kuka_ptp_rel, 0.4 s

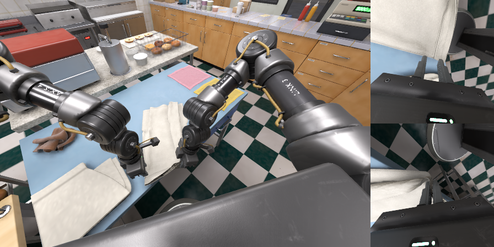R joints 99 13 -120 133 -46 -14 111, 322 -55 876, -8 27 -96, -100 -1 8, 5. L joints 106 10 -116 137 -59 -4 -53, 323 101 915, -6 -5 -100, -99 -9 7, 28. Torso joints 733. Base. Head -14 52. Camera 123 -19 1422, 60 -15 -78, -25 -97 0

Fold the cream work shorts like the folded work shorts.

R: PTP_REL {A1 0.11, A2 0.05, A3 0.04, A4 0.16, A5 -0.01, A6 0.00, A7 0.11}
R: GRIP(0.0)
L: PTP_REL {A1 3.65, A2 0.46, A3 0.57, A4 -1.53, A5 0.32, A6 3.93, A7 9.74}
L: GRIP(31.7)
